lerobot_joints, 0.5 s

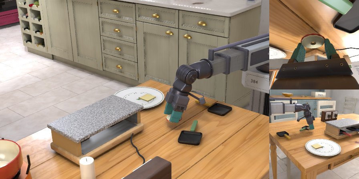R joints 12 80 67 -7 -71 21, 638 -151 817, 29 -19 -94, 53 85 0, 59. Torso joints 519. Base. Camera 1756 731 1568, -66 -64 -41, -68 73 -4
{"j1.pos": 12.4, "j2.pos": 80.3, "j3.pos": 67.3, "j4.pos": -7.3, "j5.pos": -71.2, "j6.pos": 20.9, "grip.pos": 63, "t1.pos": 518.6, "forward.pos": 0.0, "left.pos": 0.0, "turn_left.pos": 0.0}

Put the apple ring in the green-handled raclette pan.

{"j1.pos": 3.1, "j2.pos": 87.4, "j3.pos": 74.7, "j4.pos": -6.4, "j5.pos": -71.1, "j6.pos": 19.6, "grip.pos": 57, "t1.pos": 518.3, "forward.pos": 0.0, "left.pos": 0.0, "turn_left.pos": 0.0}
